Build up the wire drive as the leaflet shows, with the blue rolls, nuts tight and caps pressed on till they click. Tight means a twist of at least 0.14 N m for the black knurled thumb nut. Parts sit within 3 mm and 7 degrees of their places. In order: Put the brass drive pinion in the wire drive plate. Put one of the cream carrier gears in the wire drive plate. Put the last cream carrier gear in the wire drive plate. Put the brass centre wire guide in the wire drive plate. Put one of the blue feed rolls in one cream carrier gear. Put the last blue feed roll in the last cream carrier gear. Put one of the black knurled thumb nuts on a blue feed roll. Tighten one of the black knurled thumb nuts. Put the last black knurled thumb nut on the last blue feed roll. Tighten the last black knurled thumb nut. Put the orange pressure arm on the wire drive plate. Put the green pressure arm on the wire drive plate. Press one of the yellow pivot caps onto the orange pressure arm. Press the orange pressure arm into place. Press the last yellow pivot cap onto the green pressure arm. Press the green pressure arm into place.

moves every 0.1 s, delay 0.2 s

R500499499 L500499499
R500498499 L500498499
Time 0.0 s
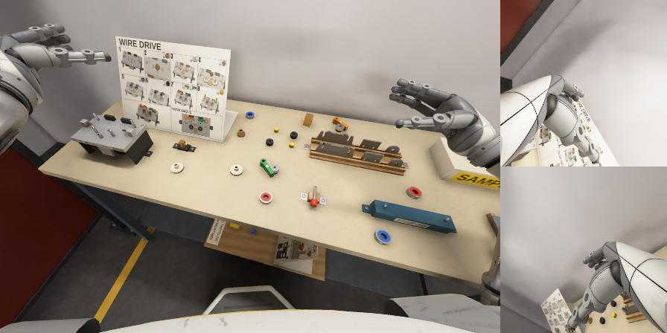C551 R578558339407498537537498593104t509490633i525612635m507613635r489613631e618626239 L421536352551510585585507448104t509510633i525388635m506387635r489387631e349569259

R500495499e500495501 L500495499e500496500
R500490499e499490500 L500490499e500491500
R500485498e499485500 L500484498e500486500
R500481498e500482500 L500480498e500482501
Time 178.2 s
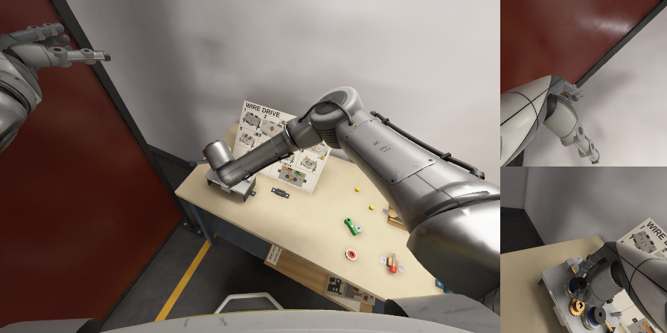C551 R470663377499600499507501600018t515532635i526567635m507566635r489544567e546568336 L421535351551510585585507448104t509510633i525388635m506387635r489387631e349569258

R500499500501558499500t502522493r500501497
R500499500500555499500t502522493r500501497e437519467
R501499499500537499500t502522492
Rt502522493r500501498
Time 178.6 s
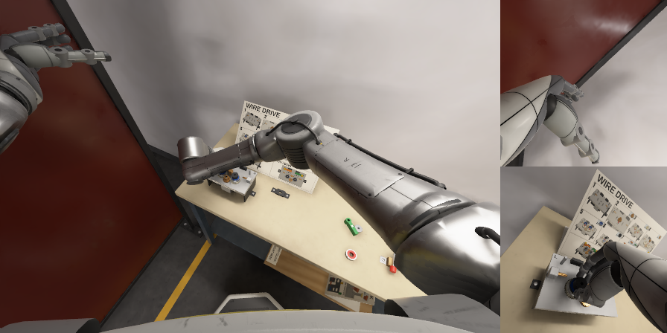C551 R470663377499600500578501563018t515532635i526567635m506566635r489545563e527578329 L421536351551510585585507448104t509510633i525388635m506387635r489387631e349569259

R501499500501503499500t502521493
Rt502520493r500501499
Rt502520493
Rt501517495i499492497m500493497
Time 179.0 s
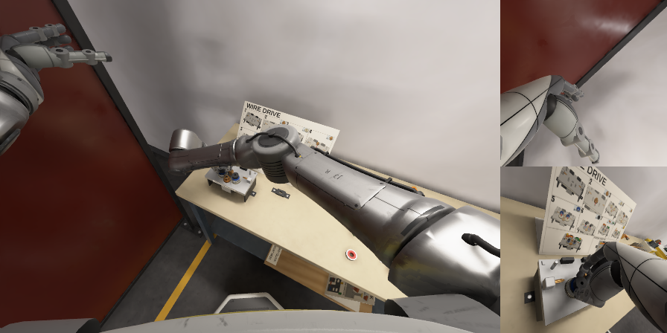C551 R471663377500600500594500534018t516533634i526568636m506567635r489546561e517581323 L421536352551510585585507448104t509510633i525388635m506387635r489387631e350569259

R502498500t500507498i499497499m500497499
R502497500t500499500i500501500m500501500
hold
R501496500500497500500i500501500m500501500
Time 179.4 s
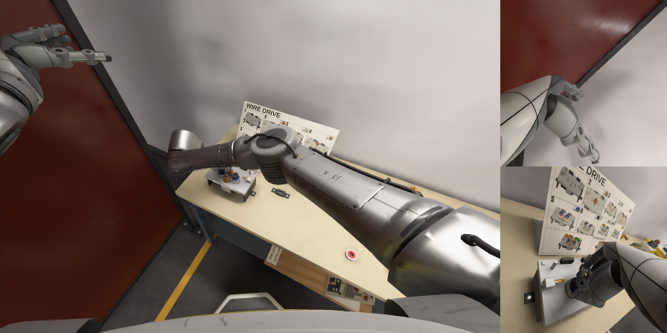C551 R471663377500600500594500534019t516532634i526568635m506567635r489546560e516581322 L421536351551510585585507448104t509510633i525388635m506387635r489387631e350569259

R501496500500479500500t500500499i500501500m500501500
R502497500500458500500t500498500i500503500m500502500e542486524
R503498499500445501500t499496500i500504500m500504499
R503499498499442501500t499496500e551478523
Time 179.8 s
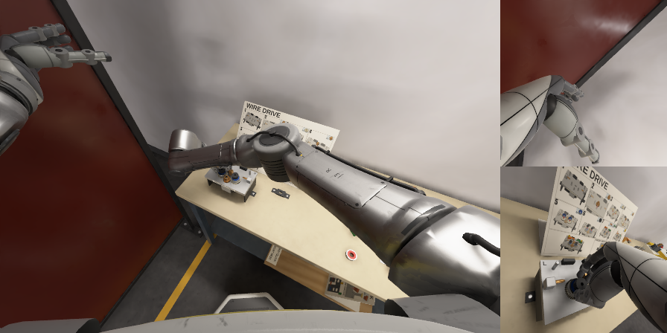C551 R471662377501600500590499544022t515530634i526569635m506569635r489546560e520579324 L421536351551510585585507448104t509510633i525388635m506387635r489387631e350569258

R502499498499441501500m500502500
R501499498500440501500t500501500i500501500r500498504e545477515
R501499498500441501500m501500501r500497507
R501499498499441501500m501501500r500497507e537481508
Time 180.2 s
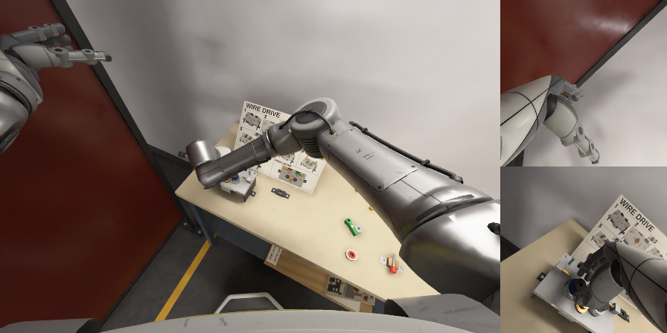C551 R470662377501600500531500595030t515526634i526573635m506573635r489546560e540571334 L421536351551510585585507448104t509510633i525388635m506387635r489387631e349569258

R501499499499441501500r500499506
R502498499499443501500r500500504
R503498499499462501500
R502498500499484502500
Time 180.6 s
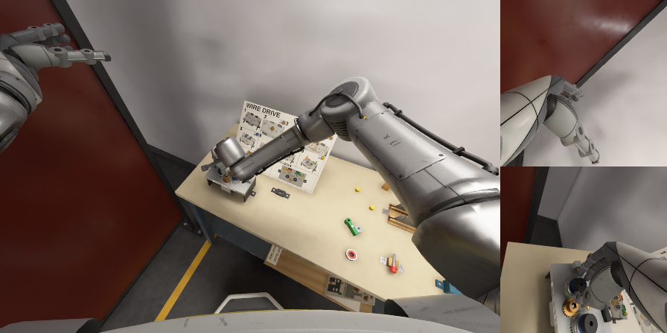C551 R470662377501600501450500587029t515528634i526574635m507573635r489543568e555562338 L421536351551510585585507448104t509510633i525388635m506387635r489387631e349569258

R501499499r500500501
R501499499500499501500
hold
Rt500501500i500498500m500499500
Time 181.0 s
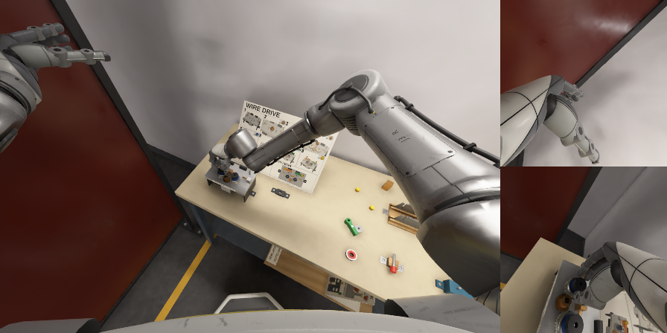C551 R470662377500600500424500565029t515528634i526574635m507574635r489543571e558560338 L421536351551510585585507448104t509510633i525388635m506387635r489387631e349569258

R501500499t501505500i500495500m500496500
R501502499i500495500
Rt501505500i500495500m500496500
Rt500499500m500496500
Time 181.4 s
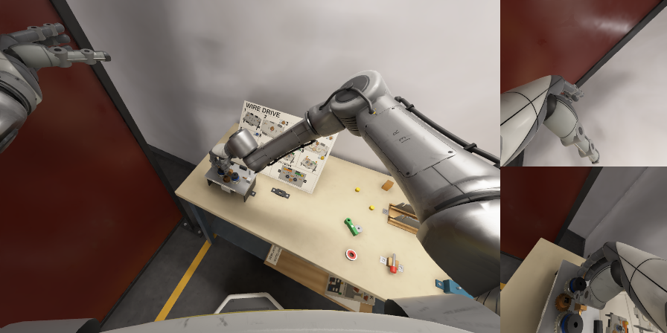C551 R470662377500600500424500564026t515529634i526572636m507572635r489543571e559560338 L421536351551510585585507448104t509510633i525388635m506387635r489387631e349569258

Ri500499500m500496500
R501499499500503500500m500498500e496500500
R501500499500521500500t501512497i499494498m500497498r500500499e493506499
R501500499500543500500t502522494i498489496m500492496r500500497
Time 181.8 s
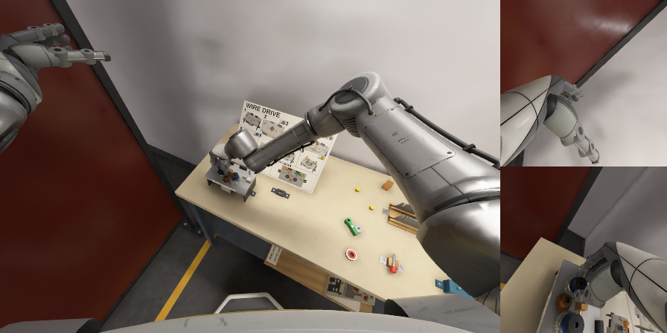C551 R470663377500600500424500565022t515530634i526569636m507568635r489543571e559561338 L421536351551510585585507448104t509510633i525388635m506387635r489387631e349569258

R500499498500555500500t502523493i498488496m500492496e476518496
R500499498500559500500t502525491i498488496m499491496r500500497
R499499498501559499500t503527490i498486495m499491496r500500497e457520491
R499499499501559499500t503529489i497486495m499491496r500500497
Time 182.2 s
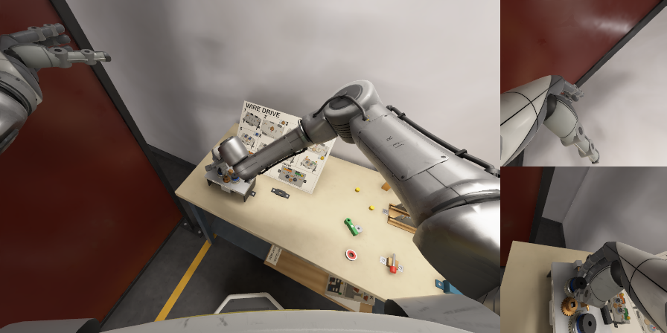C551 R470663377499600499464501593018t515532634i526567635m507566634r489543569e554565337 L421536351551510585585507448104t509510633i525388635m506387635r489387631e349569258

R499499499501559499500t503528490r500500497e448523483
R500498500500559499500t503529489r500501497
R500498501500559499500t503528489r500501497
R500499500500557499500t502529489r500501497e435516468
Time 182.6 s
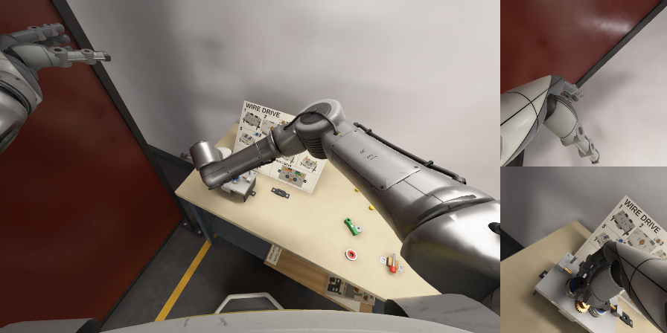C551 R470663377499600500545501589018t516532634i526567635m506565634r489543565e538574333 L421536351551510585585507448104t509510633i525388635m506387635r489387631e349569259

R500499499501538499500t502529489r500501498
R500498500501516499500t502529489
R502499499t502527490m500489495r500502499
Rt501526490i498486495m500488495
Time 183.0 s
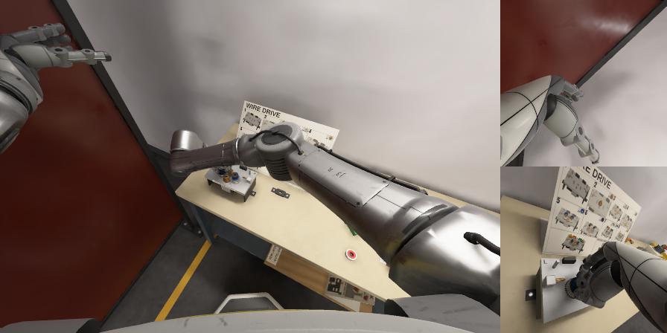C551 R470663377499600500593501537017t516533634i526567635m506567634r489545561e518580324 L421536352551510585585507448104t509510633i525388635m506387635r489387631e350569259

Rt501521493i498489497m500490497
R502498499500501500500t500509498i499496499m500496499r500499500
R502497499t500501500i500501500m500501500r500499501
R502497499t500500499i500501500
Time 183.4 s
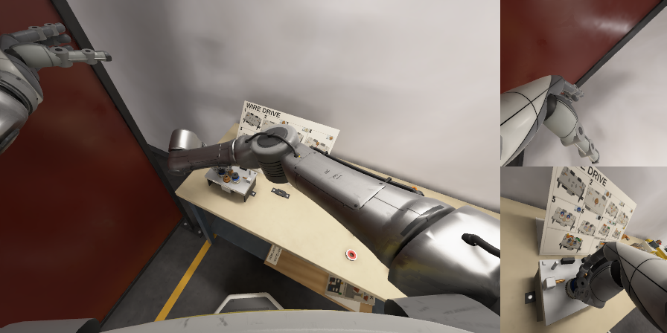C551 R470663377500600500594500535017t516533634i526566635m506567634r489546560e516580322 L421536351551510585585507448104t509510633i525388635m506387635r489387631e350569259

R502496499500497500500i500501500m500501500
R501496500501479500500t500500499i499501500m500501500e519491513
R501497500501458500500t500499500i500503500m500503500e541484523
R503498498500445500500t500497500i500503500m500503499
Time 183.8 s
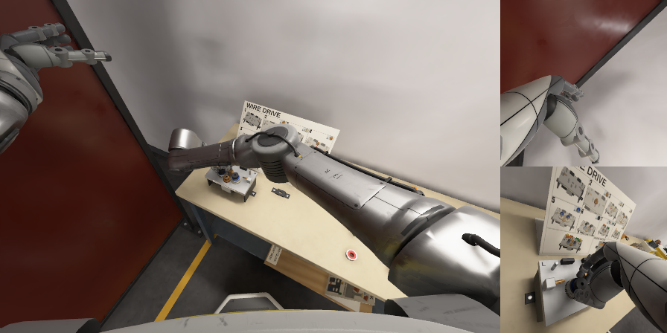C551 R471662377500600500593500536022t515531634i526568635m506569635r489545561e517580323 L421536351551510585585507448104t509510633i525388635m506387635r489387631e350569258

R503499497499441500500e550478523
R502500498499441500500m500501500
R501499498499443501500m500499500e544479514
R501499497499462501500t500501500
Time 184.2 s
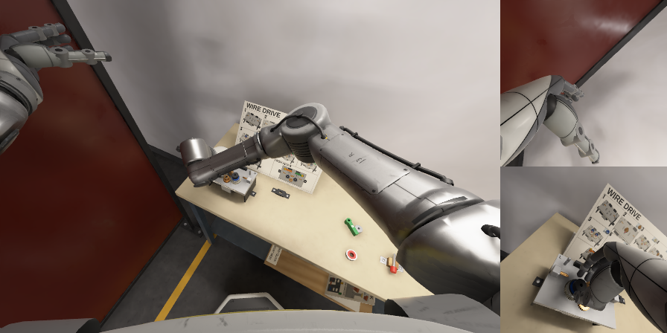C551 R470662377501600501550499587027t515528634i526571635m506572634r489545561e535572333 L421536351551510585585507448104t509510633i525388635m506387635r489387631e350569258

Ri500501499m500500501r500499502
R501500498500497501500i500502500r500499505
Rm501501500r500498507
R501499499t500500501m501501500r500499506
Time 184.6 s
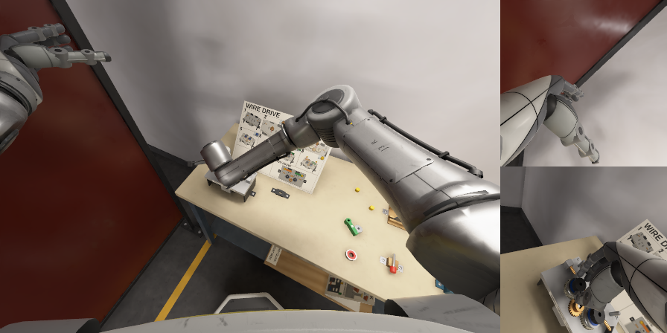C551 R470662377501600500497500600027t515528633i526571635m506572635r489545562e547566336 L421536351551510585585507448104t509510633i525388635m506387635r489387631e349569258

Rr500499505
hold
R501500499t500502500i500497500m500497500r500500502
R501501499t501505500i500495500m500495500
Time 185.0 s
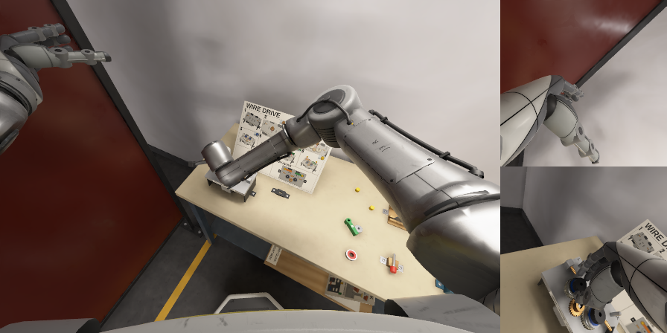C551 R470662377500600500497500600029t515528634i526573635m507573635r489543570e548566336 L421536351551510585585507448104t509510633i525388635m506387635r489387631e350569258

R501502499t501505500i500495500
Rt500500499i500495500m500495500
Rt500499500i500495500m500501500
Rt501511497i499496498m500496498r500500499
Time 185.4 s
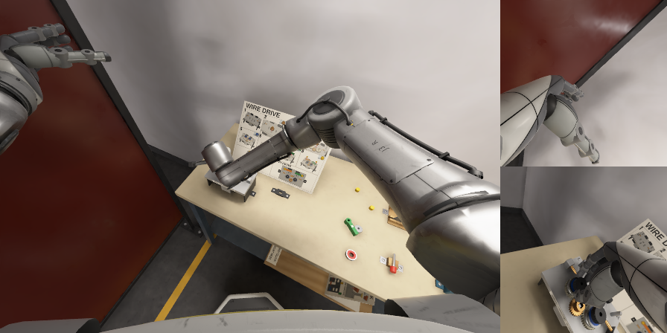C551 R470663377500600500497500600022t515530635i526569636m507569635r489543572e548567336 L421536351551510585585507448104t509510633i525388635m506387635r489387631e349569258

R501500499500508501500t502523494i498492497m500492497r500500497
R501499499500524501500t503525492i498491496m500491496e479508496
R501499499500538500500t502523493r500500497
R501499500500544499500t502525492i498490497m499491496r500500497
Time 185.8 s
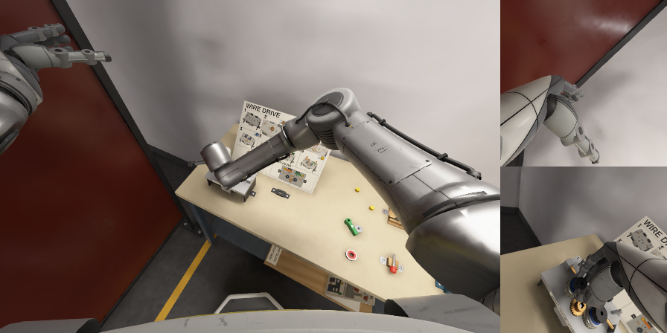C551 R470663377500600500505500600019t515532634i526567635m507567635r489543570e547568336 L421536351551510585585507448104t509510633i525388635m506387635r489387631e349569258

R502499499500537499500t503527490i498489496m499488495r500500497e467515488
R502499499500521499500t503528490r500500497
Rt503528490r500501497
Rt503528490r500501497
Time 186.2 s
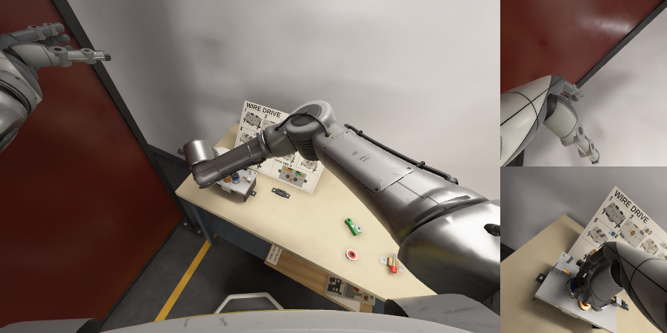C551 R471663377500600500554500584018t516533634i526566635m507568635r489543566e536573332 L421536351551510585585507448104t509510633i525388635m506387635r489387631e350569258

Rt503528489i497490497m499487494r500501497
R503499499501508500500t503528489
R503499499501524500500t503528489r500501498
R503499499500529500500t503528490m499486494
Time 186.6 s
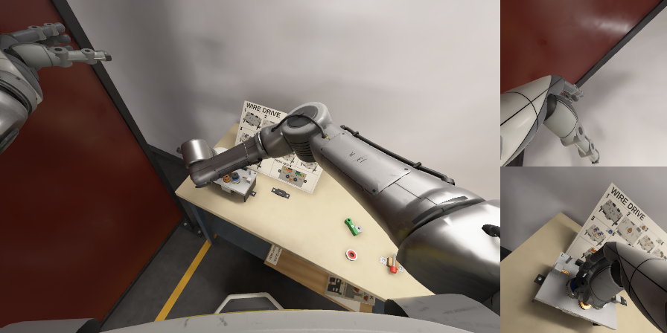C551 R470663377500600500556500583018t516533634i526566635m507568635r489545562e534573332 L421536351551510585585507448104t509510633i525388635m506387635r489387631e350569259

R504499498500519500500t503527490m499485494r500502499
Rt502526490i498492497
Rt502526490m498483493
Rt502527490
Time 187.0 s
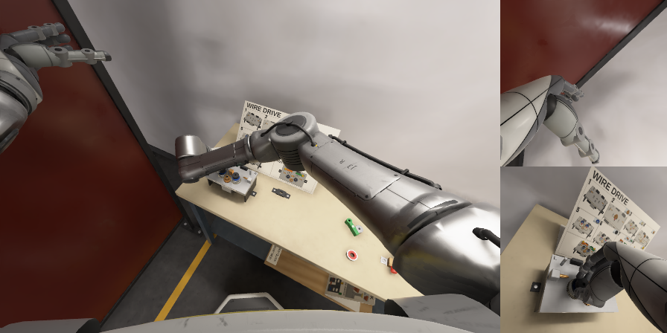C551 R471663377500600500577500563017t516534634i526564634m508570635r489546560e528577328 L422536351551510585585507448104t509510633i525388635m506387635r489387631e351569258

Rt501515496i499496499m499491497
R504498498t500501500i500499500m501500500
R504497498t500499500i499500500m501501500
R503496498i499500499m501502500
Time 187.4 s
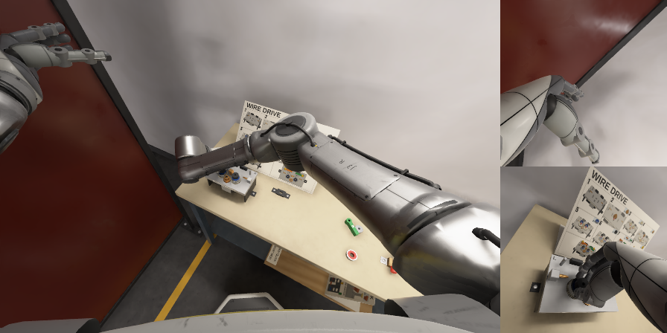C551 R470663377500600500577500563018t516533634i527565635m506569635r489547560e527577328 L422536351551510585585507448104t509510633i525388635m506387635r489387631e350569258

R502494498t500501499i499500499m501502500
R502489499t500501499i500500499m501502500
R501483499t500498499i500503500m500505500e499488504
R501478499t499494500i500509501m499507500r500498505
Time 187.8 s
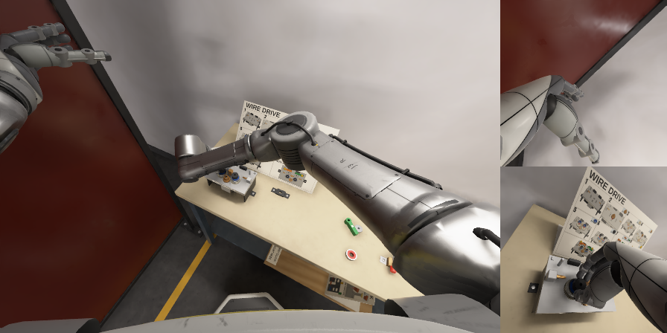C551 R470661377500600500578500563023t515530634i526567635m508571635r489547560e527577328 L421536351551510585585507448104t509510633i525388635m506387635r489387631e350569258

R501480498m499505500r500497507
Rm499501500r500497507
Rt500499500r500499506
R501499499i500501500
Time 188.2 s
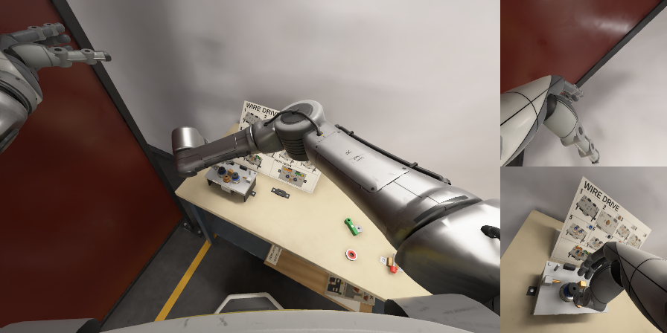C551 R471654377500600501578500563035t514525634i526575635m507577635r489544566e529571331 L421536351551510585585507448104t509510633i525388635m506387635r489387631e350569258

hold
Rt500499500i500502500r500500501
Rt498493502i498510502m499491494
Rt497481502i496522502m499477478
Rt496473500i496530500m500474461
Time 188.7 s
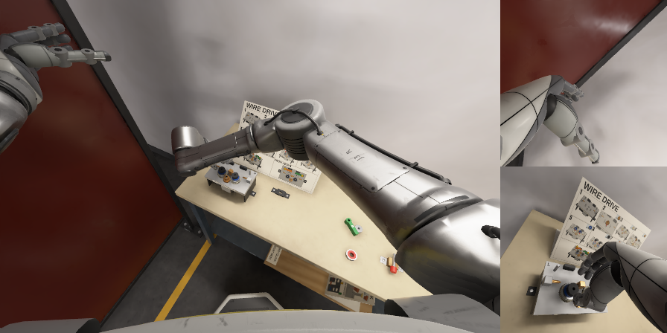C551 R471654377500600500578500563035t514525634i526577635m507576635r489544571e529571331 L421536351551510585585507448104t509510633i525388635m506387635r489387631e350569258

Rt496473497i493524497m500483456
Ri494513496m501494470
Rm501499487
Rm501499495
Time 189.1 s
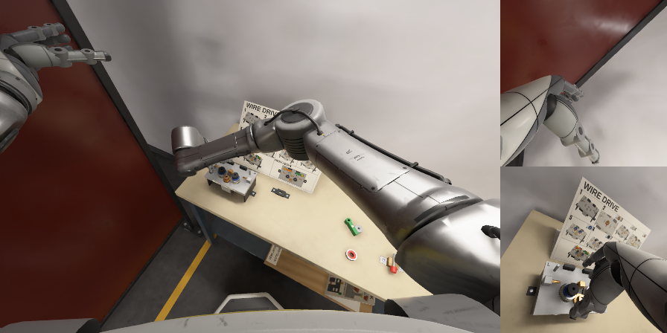C551 R471654377500600500578500563064t510498635i521608636m506548595r489543571e529571331 L421536351551510585585507448104t509510633i525388635m506387635r489387631e350569258

hold
R501499499e498509497
Re502525493
Re504540487
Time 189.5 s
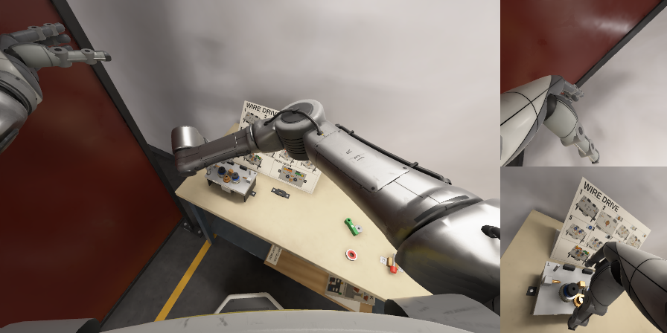C551 R471654377500600500578500563071t509490633i517608636m507547581r489543571e529571331 L421536351551510585585507448104t509510633i525388635m506387635r489387631e350569258

Re502546482
R502500499e497544479
Re492541476
Re489537474
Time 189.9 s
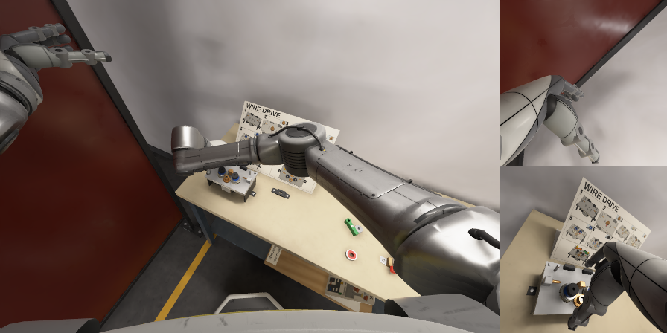C551 R470654377500600500578500563071t509490633i517607636m507547580r489543571e531584327 L421536351551510585585507448104t509510633i525388635m506387635r489387631e350569258

Re486533473
Re482528473
Re480523473
R502500498e484514481
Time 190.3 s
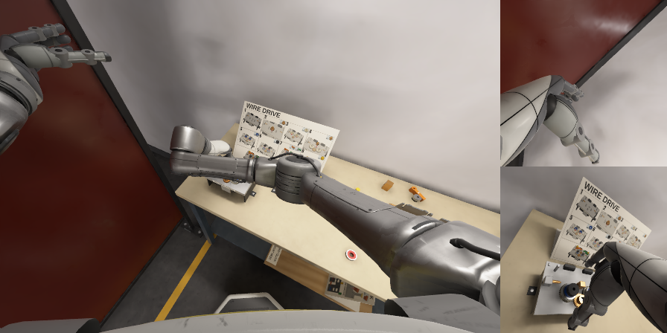C551 R470654377499600499578501563071t509490633i517607636m507547580r489543571e528600317 L421536351551510585585507448104t509510633i525388635m506387635r489387631e350569258

Re491506492
hold
hold
hold
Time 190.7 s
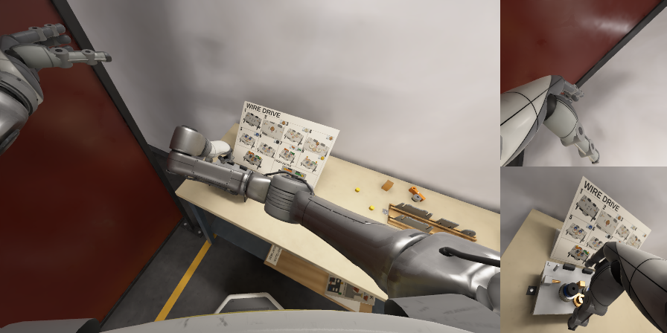C551 R471654377500600500578501563071t509490633i517607636m507547580r489543571e524607310 L421536351551510585585507448104t509510633i525388635m506387635r489387631e350569259

R510493495500497499500t501504501i500501500e513501505
R522488491499494499500t501508502i500498500e532504511
R538488486498492499500t501504501i500502500e552506515
R549491484498492499500t500505501i499498500e563503516
